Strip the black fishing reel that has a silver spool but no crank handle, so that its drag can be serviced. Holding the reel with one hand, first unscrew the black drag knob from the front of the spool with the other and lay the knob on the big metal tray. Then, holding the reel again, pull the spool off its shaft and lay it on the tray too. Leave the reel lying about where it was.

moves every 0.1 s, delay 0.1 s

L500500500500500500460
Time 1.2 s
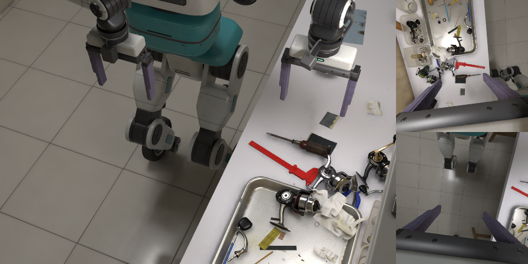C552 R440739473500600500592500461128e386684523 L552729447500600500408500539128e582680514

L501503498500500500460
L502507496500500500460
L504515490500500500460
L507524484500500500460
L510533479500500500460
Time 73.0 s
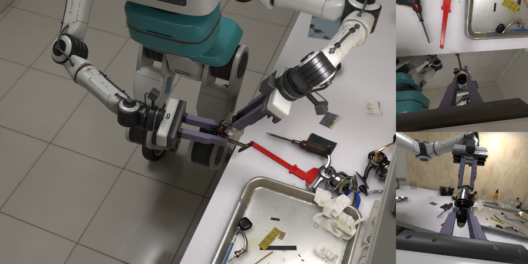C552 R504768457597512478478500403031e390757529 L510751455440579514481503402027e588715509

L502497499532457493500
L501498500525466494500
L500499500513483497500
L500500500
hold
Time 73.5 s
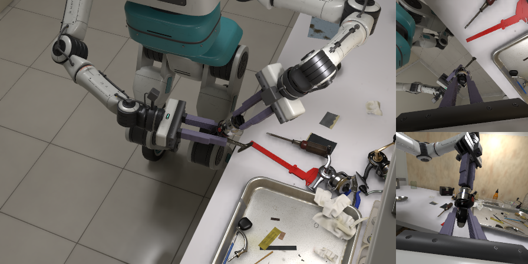C552 R504768457597512478478500402031e390757529 L510751455441580514542545421027e587716508

hold
L504495500
L508490498
L512487495499502499500
L513489492497506498500
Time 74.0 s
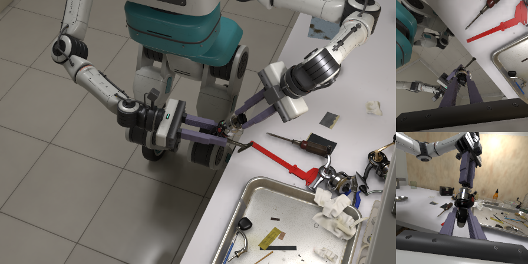C552 R504769457597512478478500403031e390757529 L512749455441579514543546422027e587716508

L510500488495512496500
L506512484493517494500e478523470
L503520479491522491500e476513470
L504523475489525490500e476504471
L504525473488527490500e478496474
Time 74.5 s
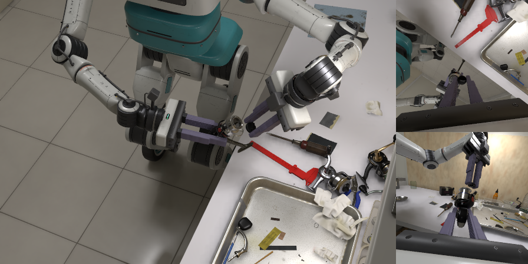C552 R504769457597513478478500403031e390757529 L517751446452586519524534409027e577726495

L505525472487527489500e482492480
L506525471487527489500e484490483
L506525470487528490500e484491484
L506525469487528490500
L505524471487527490500
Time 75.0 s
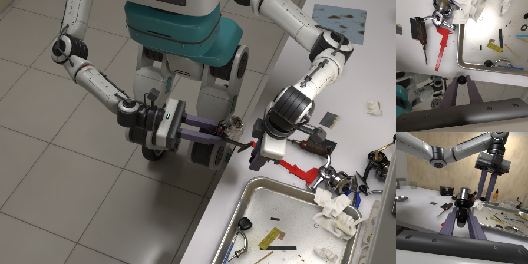C552 R504769457597512478478500403031e390757529 L519763432477596517483513402027e566723483

L504523474489524491500
L504522477491520492500
L503525483493515494500
L501529489495510497500
L500531494497505499500
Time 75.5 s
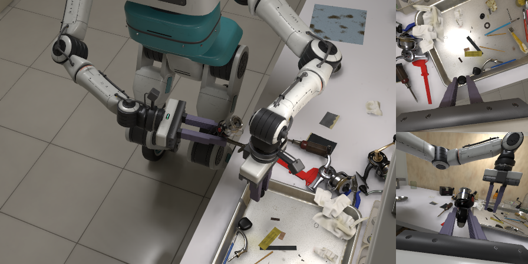C552 R504769457597512478478500403031e390757529 L521778417499600502440501420027e560725479

L500530498
L500523500
L500516500500500500500
L500511500
L500508500
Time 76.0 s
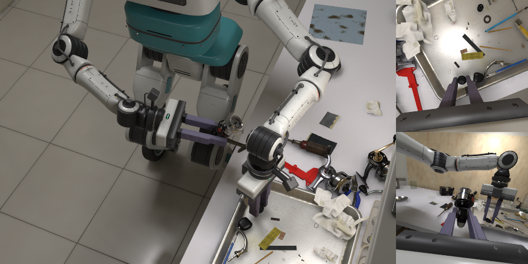C552 R504769457597512478478500403031e390757529 L521792416500600500437500423027e560730480

hold
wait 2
L500500500500500500510
L500500500500500500509
hold
hold
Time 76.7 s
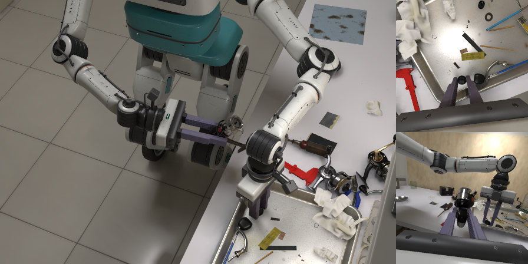C552 R504769457597512478478500403031e390757529 L521794416500600500437500423027e559731481

hold
hold
L500497500
L500491500
L500481500
L500469501
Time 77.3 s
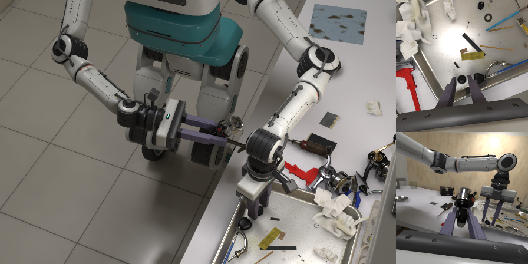C552 R504769457597512478478500403031e390757529 L521792416500600500437500423036e559730480

L500460504501498501516e503484499
L500455509503494503500
L499458517506489506500
L498466524508483509500
L498471529510479511500
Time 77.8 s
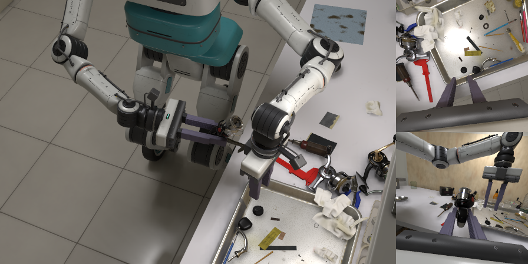C552 R504768457597512478478500402031e390757529 L521771420495600504444500417037e561723480

L497472532511478513500
L497472533511477513500
L497471532511477513500
L497470532512477514500
L497470531512477514500
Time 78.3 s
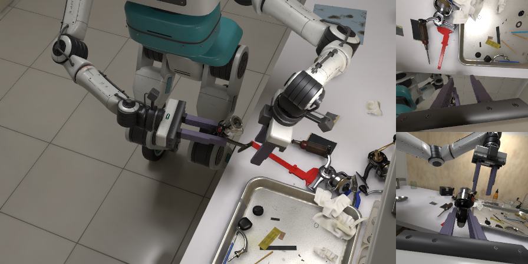C552 R504768457597512478478500402031e390757529 L520755437468594515482510402052e573721489

L496473528511479512500
L495478525509481511500
L492488520507485509500
L488502515505490506500
L486511510504495504500
